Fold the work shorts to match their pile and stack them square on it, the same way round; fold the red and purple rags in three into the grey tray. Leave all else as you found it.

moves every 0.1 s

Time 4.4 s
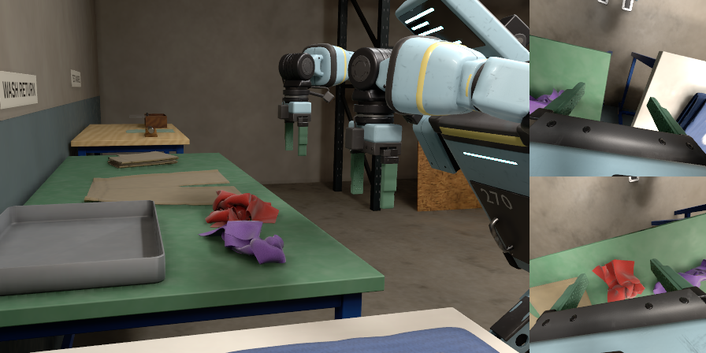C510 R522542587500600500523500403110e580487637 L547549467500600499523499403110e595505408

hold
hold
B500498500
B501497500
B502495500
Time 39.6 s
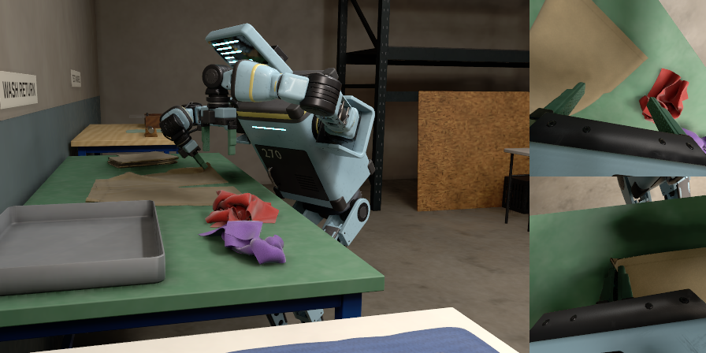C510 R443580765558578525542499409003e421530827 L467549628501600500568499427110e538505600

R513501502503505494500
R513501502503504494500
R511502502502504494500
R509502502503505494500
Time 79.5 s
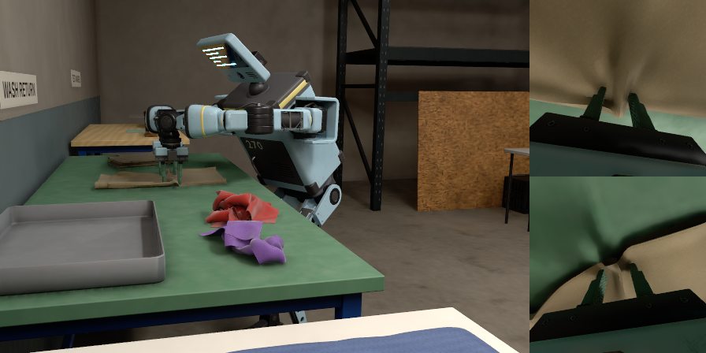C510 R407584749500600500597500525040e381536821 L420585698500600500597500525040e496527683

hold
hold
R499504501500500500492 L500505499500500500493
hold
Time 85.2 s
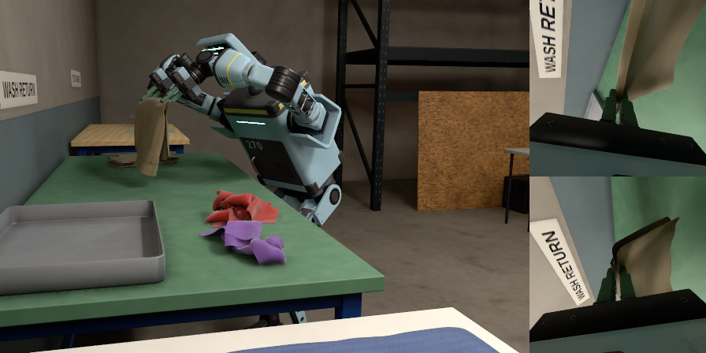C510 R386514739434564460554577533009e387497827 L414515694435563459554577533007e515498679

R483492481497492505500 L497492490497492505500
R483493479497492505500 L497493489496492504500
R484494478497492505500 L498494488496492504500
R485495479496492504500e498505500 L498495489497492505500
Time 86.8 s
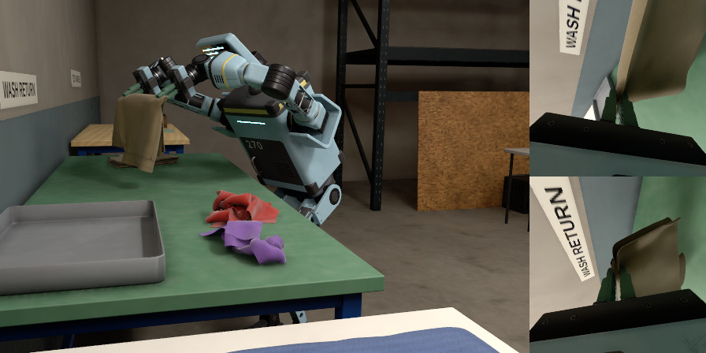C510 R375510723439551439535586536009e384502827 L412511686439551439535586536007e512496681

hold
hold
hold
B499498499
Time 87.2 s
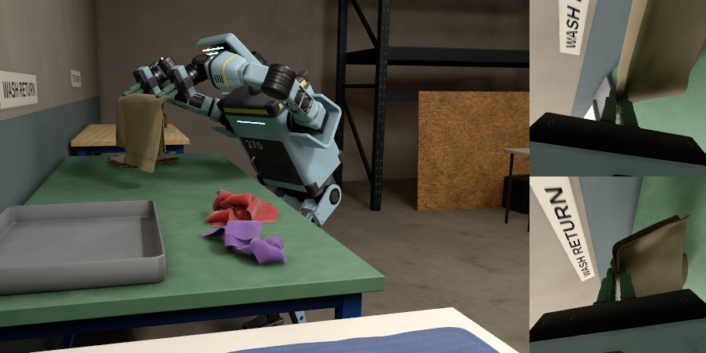C510 R375510724439551439536586536009e384502827 L412511686439551439535586536007e512496681

B497495497
B494491495
B491486492
B489482490
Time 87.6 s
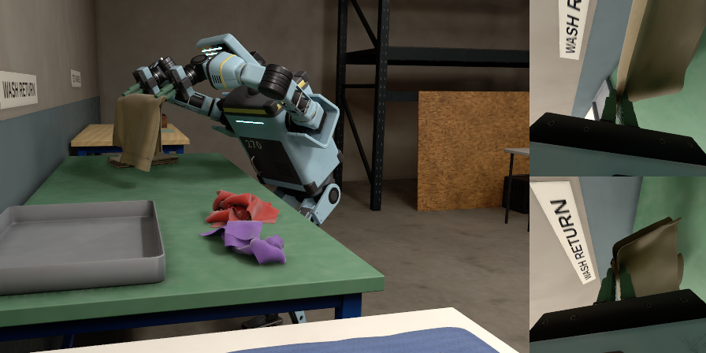C510 R373510731438551440536586536009e384502833 L409512693438551440536586536007e509496686

B487479488
B485476487
B482473485
B480470483
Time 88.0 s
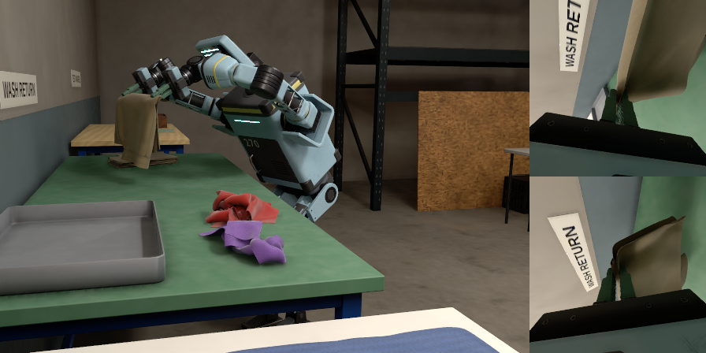C510 R367510750435551443538586534009e383502850 L402512710436551443537586534007e503496698

B479467482
B478465481
B477464480
B476463479
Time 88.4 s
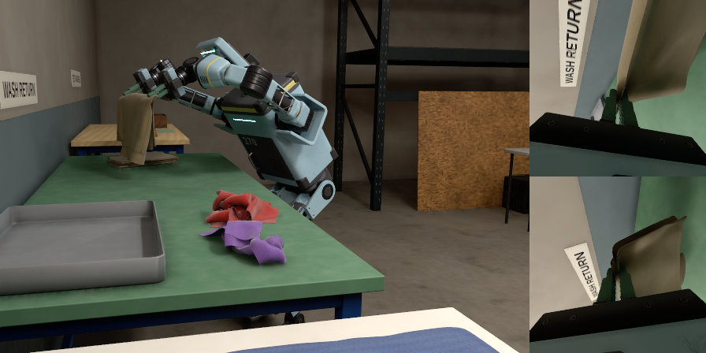C510 R361510777432551447540586532009e383502876 L394512735432551447539586532007e493496716

B476463478
B476462478
B475462479
B475462479
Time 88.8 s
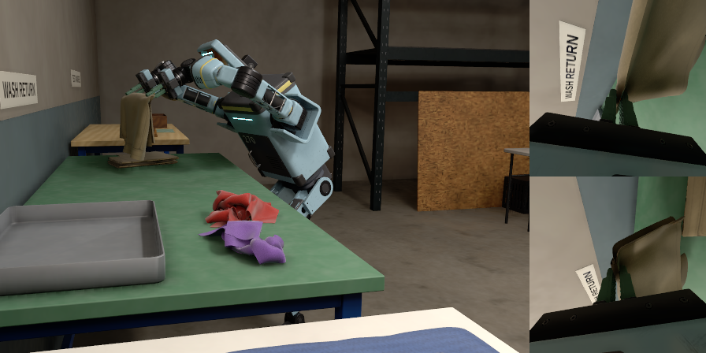C510 R356510803429551451541586529009e384502904 L387512759429551450541586530007e484496738

B476463479
B478464480
B479466481
B479468482
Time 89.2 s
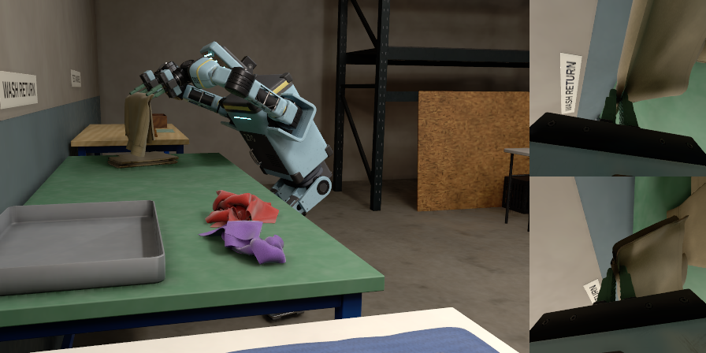C510 R353510834426551456543586527009e387502930 L380512789426551455543586527007e477496758

B481471483
B483473485
B485476487
B487479489
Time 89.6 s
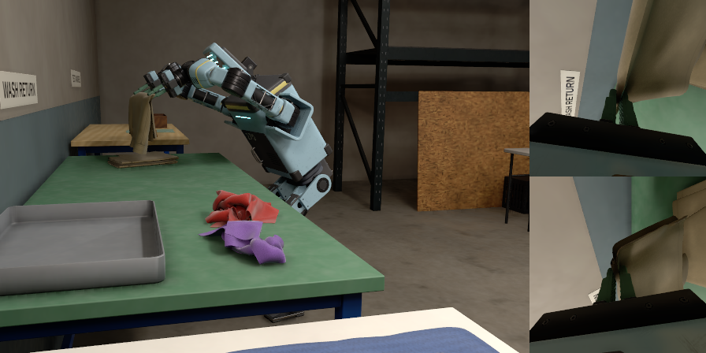C510 R352510855424551459544586525009e390502950 L377511808424551458544586525007e472496774

B489483490
B491487492
B494491495
B497495497
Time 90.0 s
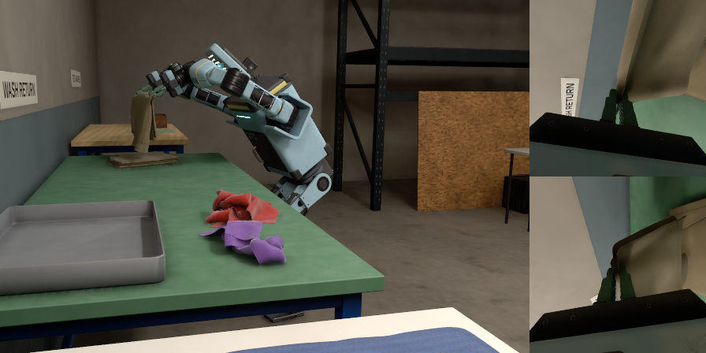C510 R352510864423551460545586524009e393502960 L377511817424551460545586524007e470496782

hold
hold
hold
hold
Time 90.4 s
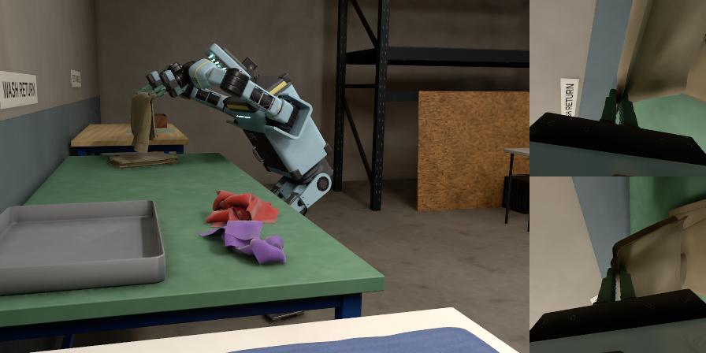C510 R352510864423551461545586524009e393502960 L376511817423551460545586524007e470496783

hold
R500500500
hold
hold
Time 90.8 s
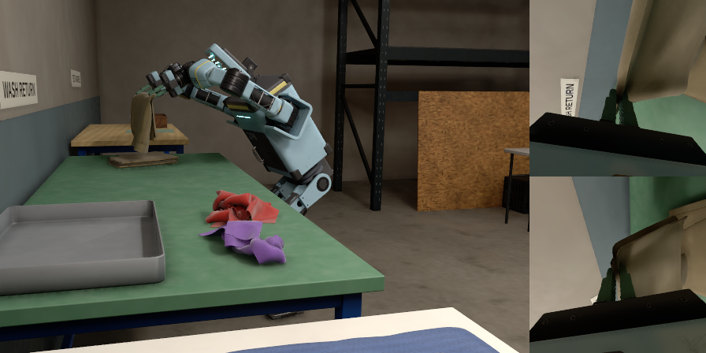C510 R352510864423551461545586524009e393502960 L376511817423551460545586524007e470496783

hold
hold
hold
hold
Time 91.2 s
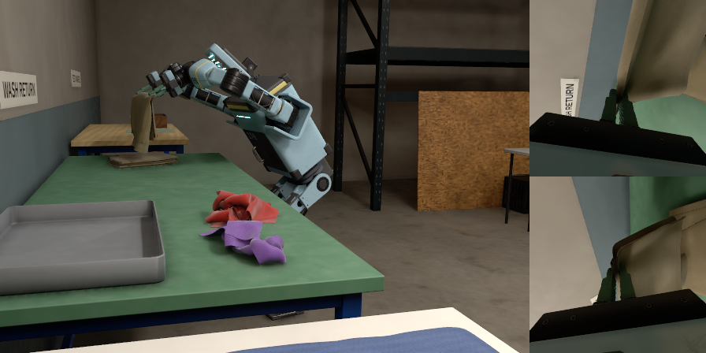C510 R352510864423551461545586524009e393502960 L376511817423551460545586524007e470496783

hold
hold
R499499500 L499500500
R491499496500499501500 L492499497499499501500
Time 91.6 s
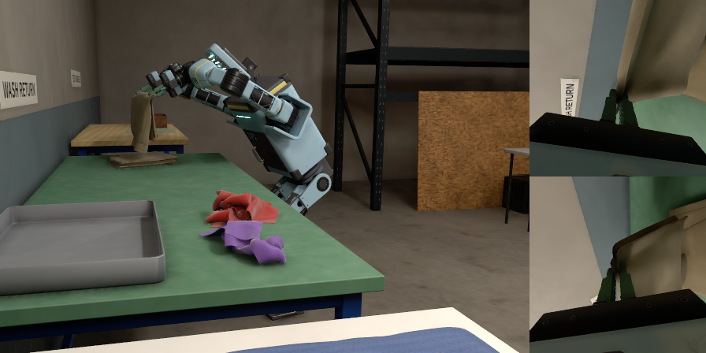C510 R352510864423551461545586524009e393502960 L376511817423551460545586524007e470496783

R482499492499498501500 L485499493499498501500
R474500488499497501500 L479499490499497501500
R471499487499497501500 L476499489
R470499486499498502500 L475498488499498501500
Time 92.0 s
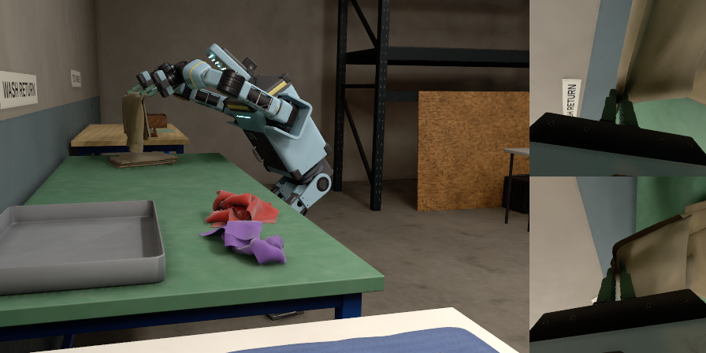C510 R341510859425550457543587525009e392504956 L366511813424549457543587524007e466497786

R469498485499498502500 L475498487499497501500
R469499485499497502500e499501484 L474499488499497501500
R469499485e500501482 L475500488499497501500
R472498486499498502500 L477499488499498502500
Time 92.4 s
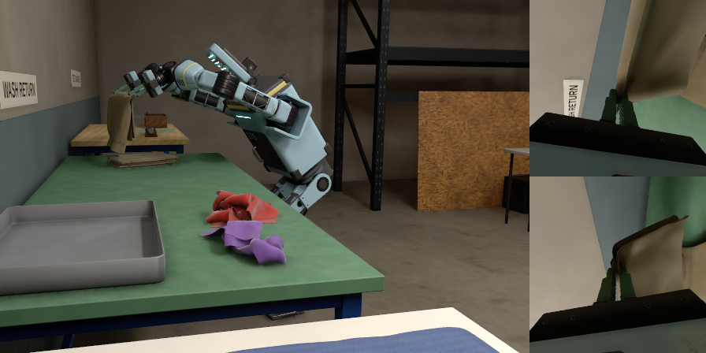C510 R327509852425548454541588525009e391506949 L356511807426548453541588525007e461499792

R475499487499497501500 L479499489499498502500
R478499488 L481499489
R479501489499499501500 L482500490499498501500
R481501489499499502500 L484501490
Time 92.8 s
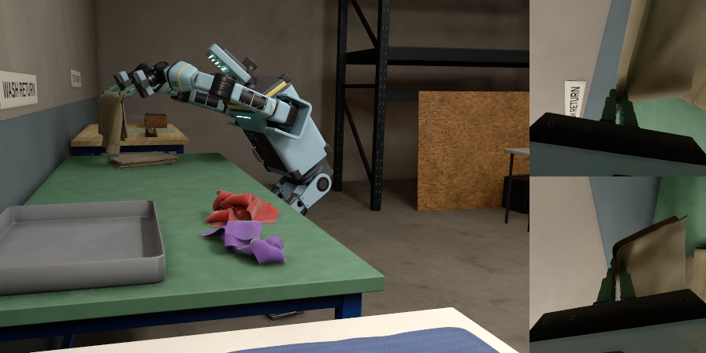C510 R318509847426547451539588526009e391507940 L347511803427547451539588526007e456501797

R481502489 L484502490500499501500
R484502490500499501500 L486502491500499501500
R487503492500498501500 L489503492499498501500
R491503495 L493504495
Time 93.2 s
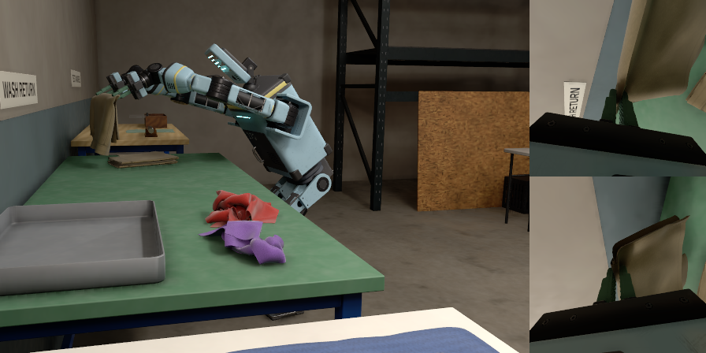C510 R311511843427546449538589526009e392509932 L342512799427546449538589526007e453503802

R495505498 L496505498499499501500
R499508500 L500507499
R502511502500500500500 L502510501500500500500
R504512503 L504512502
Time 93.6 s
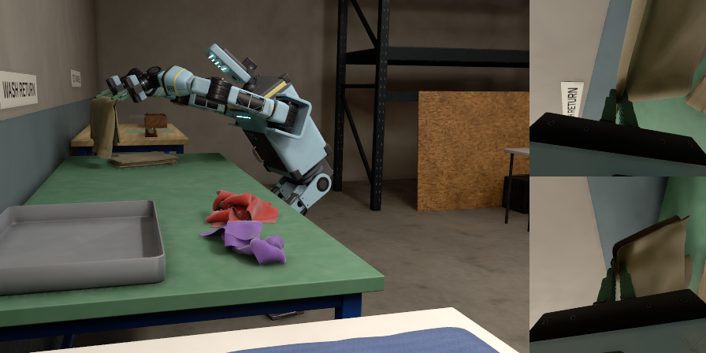C510 R311514843427546449538589526009e391511932 L341515799427546449538589526007e453504802

R505513504 L505514504501500500500
R505515504501500499500e498502511 L506514504
R506515504 L506514504500500499500
R507513505 L507513504500500499500
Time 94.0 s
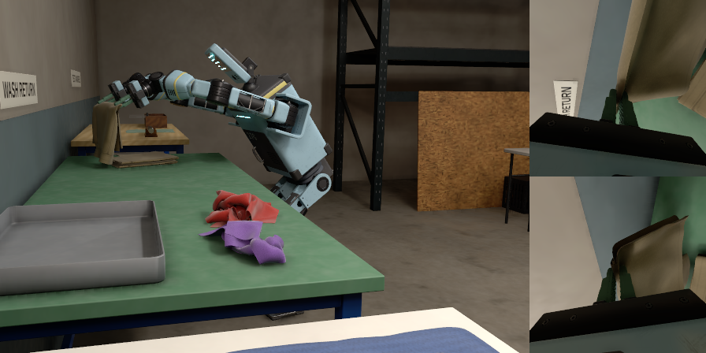C510 R314521844428547450539588527009e390513937 L344522801428547449539588527007e454506798

R508514506501500499500 L508513505501500499500
R509512507501500498500 L510513506501499499500
R510512508501500498500 L511513507501499498500
R511513508 L512513508501500498500
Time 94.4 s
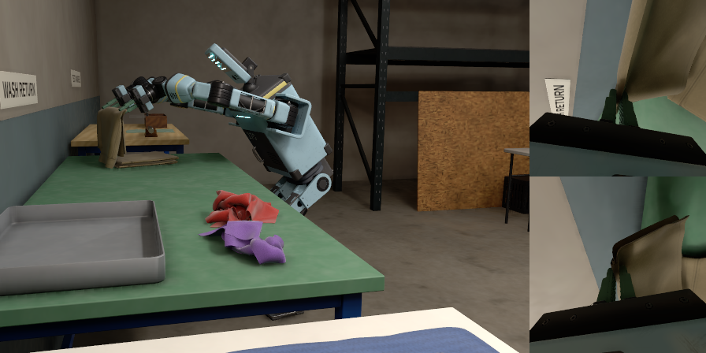C510 R317526847429549450540587528009e389515942 L348527804429549450540587528007e455508795

R512513509501500499500 L512512508
R512513509501500498500 L512512508501500499500
R512512508501500498500 L512512508501500498500
R511512508501500499500 L511512508501500498500
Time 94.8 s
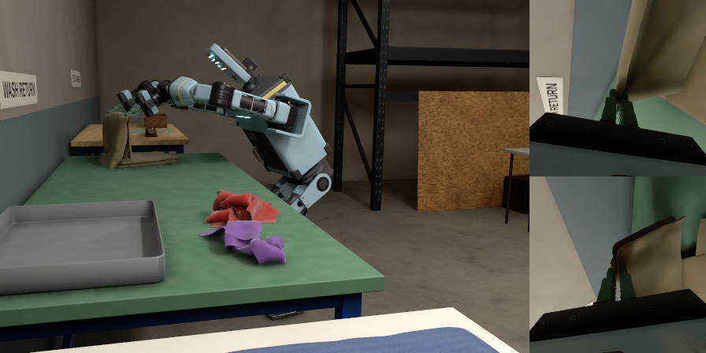C510 R323532851430552451543586529009e388517948 L353534807430552451543586530007e456509792

R511511508501500499500 L511512507
R511512508501500499500 L511512508501500499500
R511512507 L511512508
R511512508501500499500 L511512507
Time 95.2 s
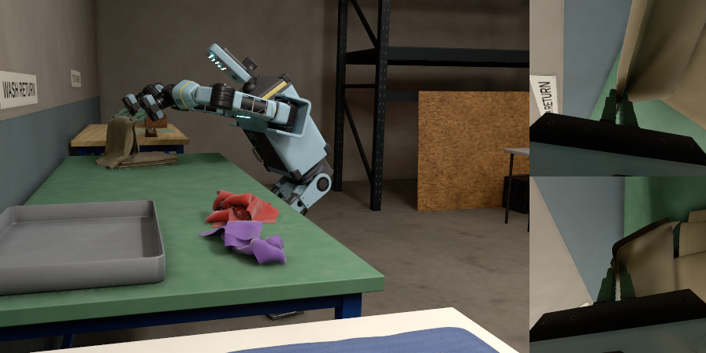C510 R328537854431553451544585530009e388519953 L358539811431553451544585530007e457510790

R511512508 L511512507500500499500
R511512508 L512512508e502501497
R511512508e501502511 L512512508e501499499
R510511508501500499500 L511511507501499499500e501501498
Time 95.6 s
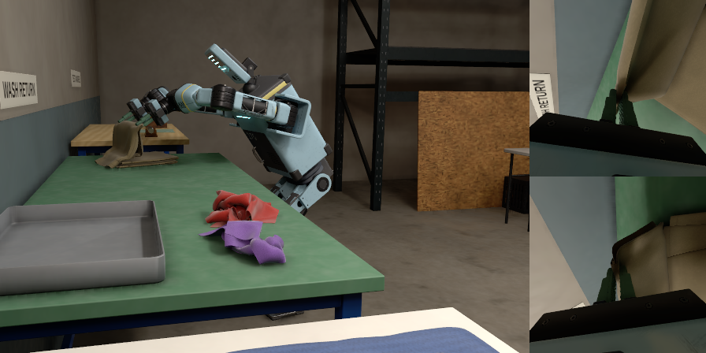C510 R332542857431554452544584531009e388521958 L363544814431554451544584530007e458511789

R510509507 L510509507
R509510506 L509510506
R508509506 L508509505
R506506504500500499500 L506506504500500499500
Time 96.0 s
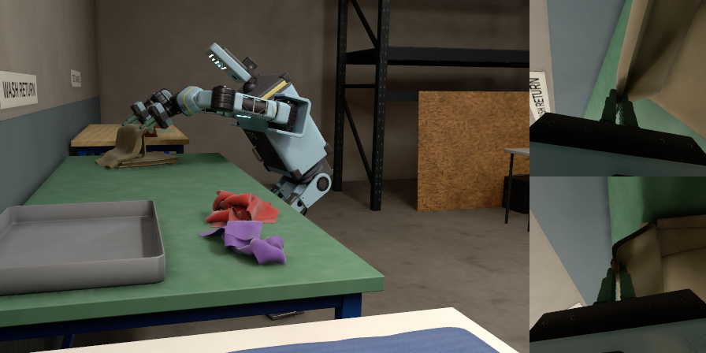C510 R336546860432555452545584532009e388522962 L366548816432555452545584532007e458513788

R505504503 L505505503
R503502502
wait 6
R500500500
hold
hold
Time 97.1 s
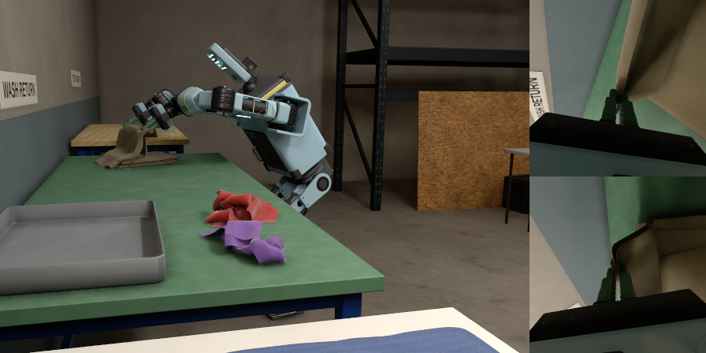C510 R337547861432556452546583532009e389523963 L368549817432556452546583532007e458513788

R502503502 L503502501
R505506503501500500500 L506505503501500500500
R507508505501500499500 L508508505
R508509506 L508509505
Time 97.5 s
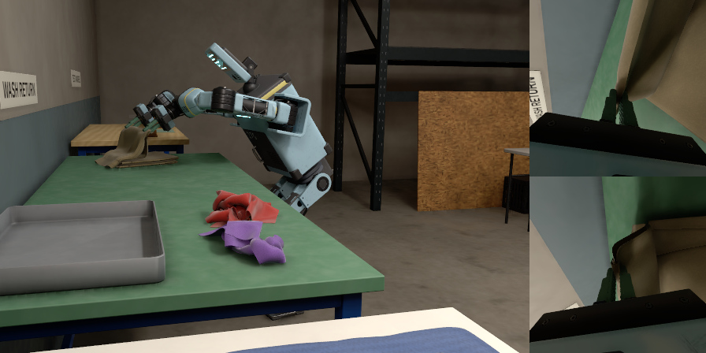C510 R339549862432556452546583532009e389523964 L369550818432556452546583532007e458514787

R509511507 L509511506500500499500
R510512507 L510511506
R511512507 L511512507
R511512508501500499500 L512512508
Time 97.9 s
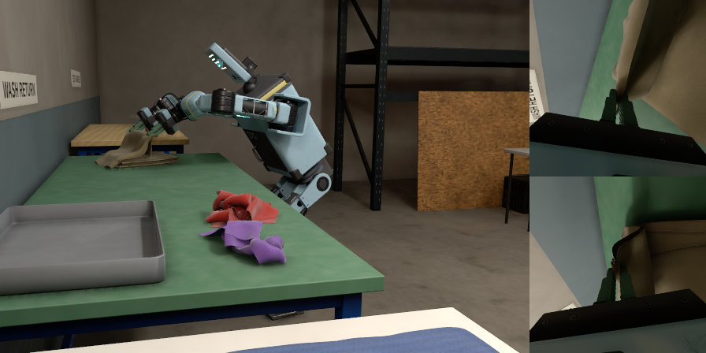C510 R343554864433557453546582532009e389526967 L373555821433557453546582533007e458516787

R511512508 L512512508501500499500
R511511508 L512511508
R511511508 L511511507
R511511508 L511511508
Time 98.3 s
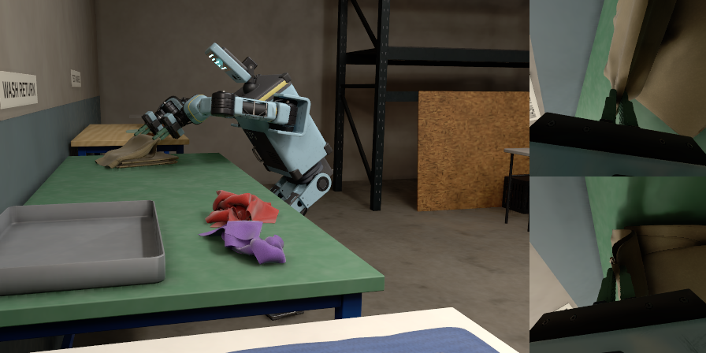C510 R348559868433557453547582533009e390528971 L379561825433558453547582533007e458518787

R511512507 L511511508
R511511508 L512511507
R512511508 L512511508
R512511508e502502508 L512511508
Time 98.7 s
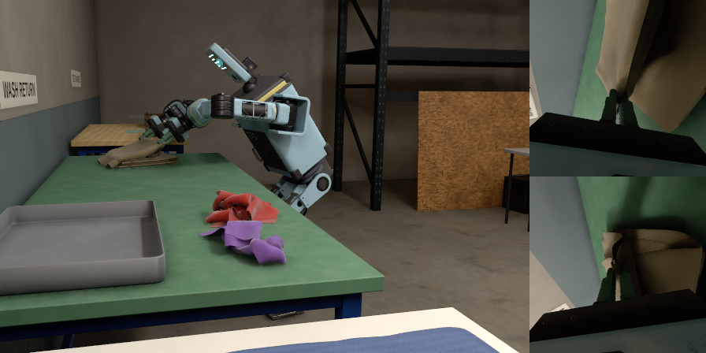C510 R353564872433558453547582533009e391531974 L384565828433558453547582533007e457520787

R511510508 L512510508e498502502
R511509508 L512509508
R512508508 L511508508
R512508508 L511509508
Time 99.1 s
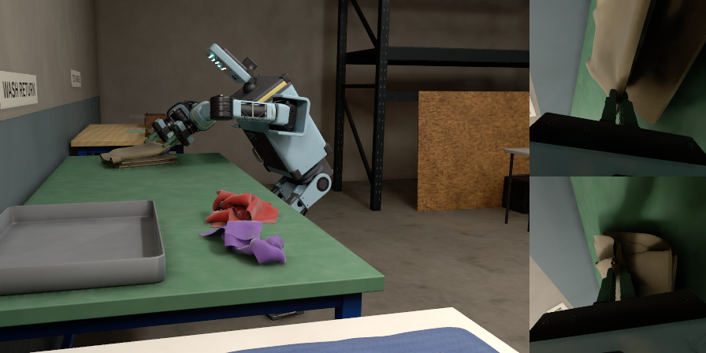C510 R358568875433557453547582533009e392532978 L389570831433558453547582533007e456522788

R511507508 L511507508
R510507507 L511506507e498497503
R509506506 L510506507e497491506
R507504505 L507504505e498492504
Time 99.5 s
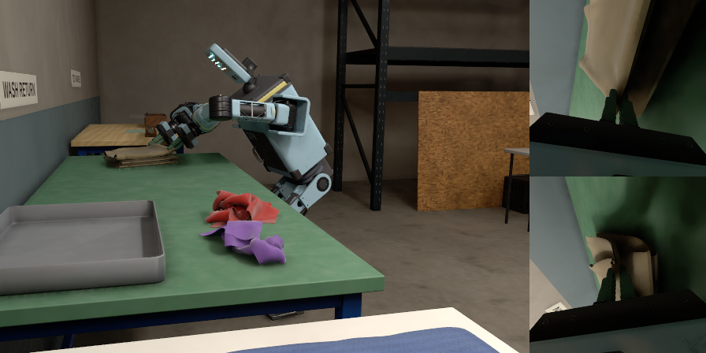C510 R362571878433557453547582533009e393534980 L393573834433557453547582533007e455521790

R504502503 L504502503e499496502
Le500498500
hold
hold
R501501501 L501501501
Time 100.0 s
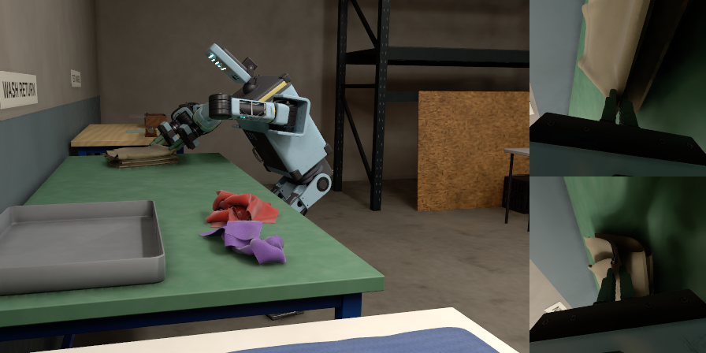C510 R363572879433557453547582533009e393534981 L394573835433558453547582533007e455520791

R503501502 L502501502
R504501503 L503502503
R504501503 L504502503
R504502503 L504502502
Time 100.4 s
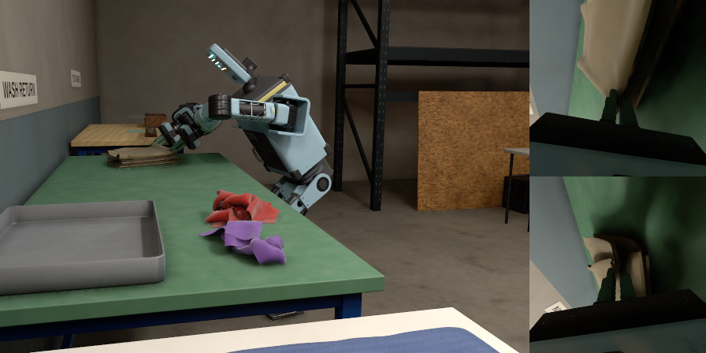C510 R364572879433557453547582533009e394535982 L395574836433558453547582533007e454521791

R504502503 L504501502
R503501503 L504501503e499497502
R503501502 L503501503e499492503
Le499495503
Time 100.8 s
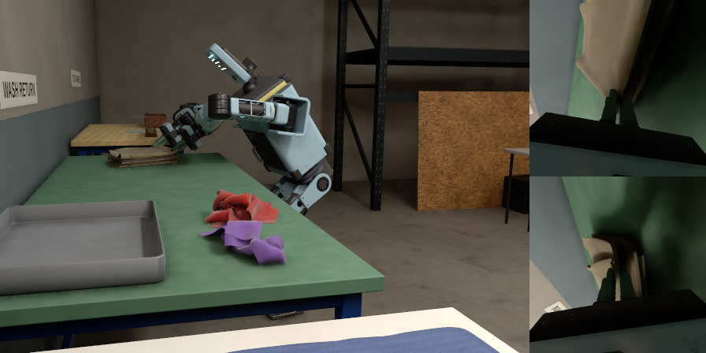C510 R366573881433557453547582533009e394535983 L397574837433558453547582533007e454519792

hold
hold
hold
R499499500 L500500500500500500505
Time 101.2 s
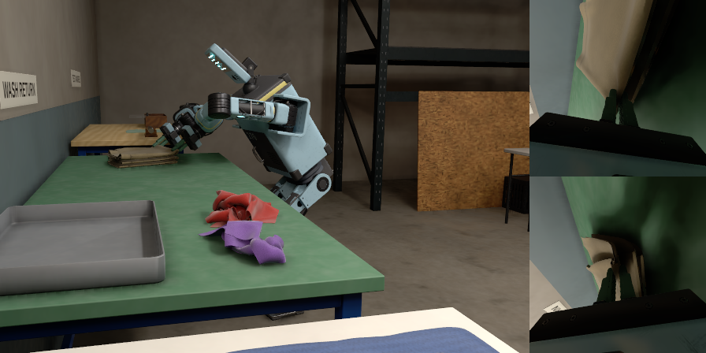C510 R366573881433557453547582533009e394535983 L397574837433558453547582533007e454519792

R499498499500499500510 L499499499500500500510
R499497499500499500508 L498498499
R498497499500500500507 L498497499500500500509
R498497499 L499498499
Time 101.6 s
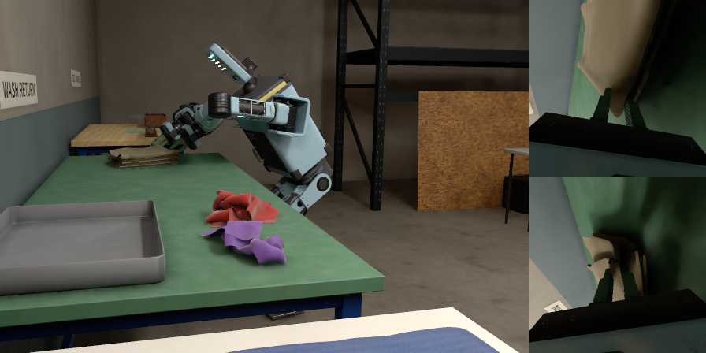C510 R366572880433558453547582533017e394535983 L396574837433558453547582533023e454519792

R499497499500500500517 L499498499500500500508
R499498500 L499498499
R500498500 L500499500
R502498502501500499500 L503498502
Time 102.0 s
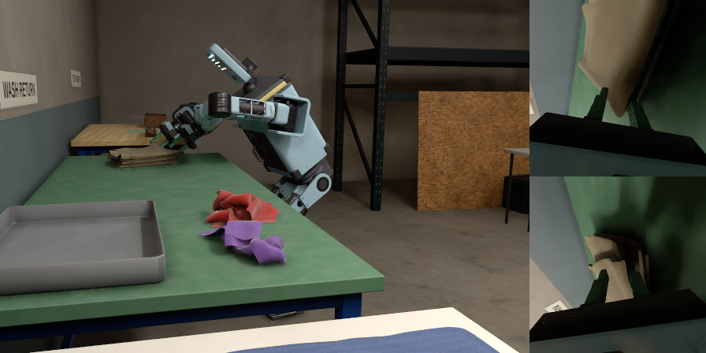C510 R365571880433558453547582533034e394534983 L396573837433558453547582533034e454518792

R506498503 L506497504500500499500
R510497506501500499500 L510497507501500498500
R514497508 L513498509e498490505
R515498509501500498500 L515498511501500499500e498482510
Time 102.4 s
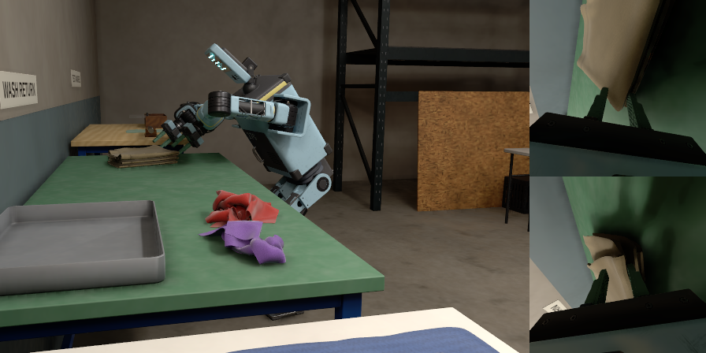C510 R369570882434559453548581535034e395533984 L400572839434559454548581534034e454516793

R514498510 L514498511501500499500e498486508
R510497509501500498500 L511498508501500498500
R507496507501500498500 L508497505501500497500
R503494505503501496500e501490500 L504493502503500496500
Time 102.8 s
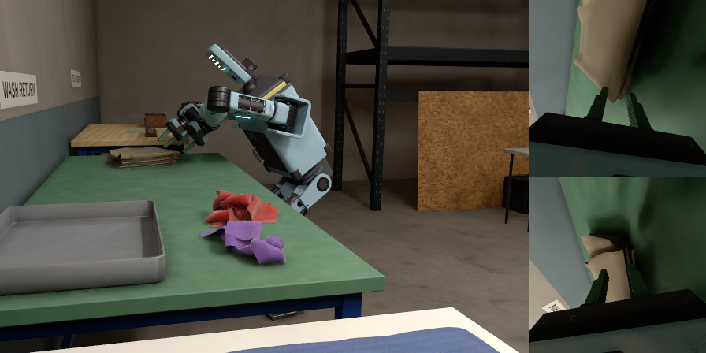C510 R374569886436562454550579536034e396532987 L405571843436562455551579535034e453513796

R500491505505501493503e500484498 L502489500505501493503
R499485503506501492500 L500485498506501492500
R499481504506501492504 L500481497506501492504
R499476503506501492500 L501476497506502492500
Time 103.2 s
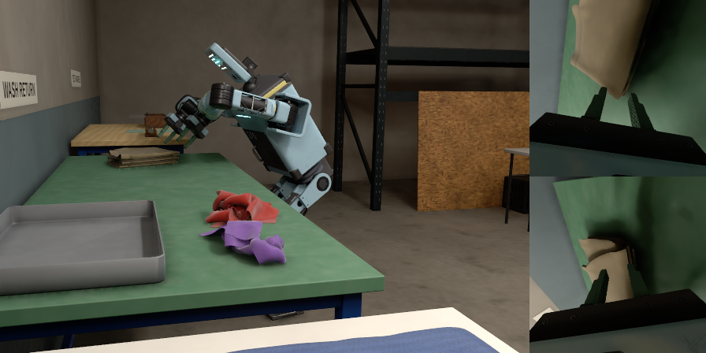C510 R374564888442570460558571540034e396526986 L405566842441570460558571540039e457509791

R499475503506501491506 L502475496505502492500
R499476502506502491500 L501476495505501492500
R499477501505502492500 L500477495506501492504
R497477499504502493500 L498477494505502493500
